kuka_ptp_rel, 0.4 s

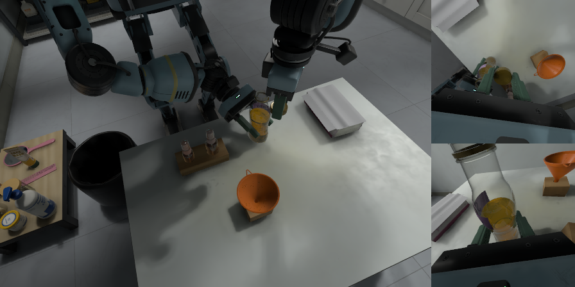R joints 91 1 -111 84 -25 -68 -76, 516 130 54, 84 38 -38, 41 -91 0, 49. L joints 106 27 -68 93 68 -100 105, 576 130 196, 0 0 -100, 71 -70 0, 37. Torso joints 163. Base. Camera 862 -95 565, -56 14 -82, 35 93 -8

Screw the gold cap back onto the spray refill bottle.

R: GRIP(44.5)
L: PTP_REL {A1 -3.14, A2 3.51, A3 1.99, A4 14.56, A5 1.05, A6 -4.27, A7 38.20}
L: GRIP(31.2)
